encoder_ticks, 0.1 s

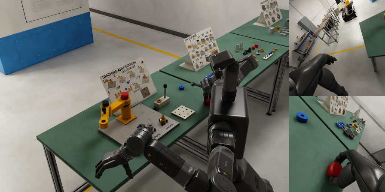R joints 77 119 -116 117 -141 69 -56, 97 -642 27, 0 0 -100, -25 -97 0, 43, tips 16 15 124, 24 73 125, 6 74 125, -10 40 63, -21 39 57. L joints 4 99 25 100 96 -79 14, 400 477 384, 0 0 -100, -100 1 0, 96, tips 15 12 123, 21 -106 124, 4 -106 125, -13 -107 122, -28 -104 102. Torso joints 322. Base. Camera 83 1227 1234, 21 -82 -53, -97 -23 -3
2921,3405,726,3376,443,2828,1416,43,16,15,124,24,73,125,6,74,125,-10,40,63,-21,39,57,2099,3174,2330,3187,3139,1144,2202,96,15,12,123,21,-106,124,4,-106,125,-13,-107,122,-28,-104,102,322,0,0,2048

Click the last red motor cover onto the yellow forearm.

2912,3421,770,3399,465,2854,1394,28,18,48,116,22,57,122,5,57,120,-10,40,60,-21,40,55,2100,3174,2330,3187,3139,1144,2202,96,15,12,123,21,-106,124,4,-106,125,-13,-107,122,-28,-104,102,322,0,0,2048
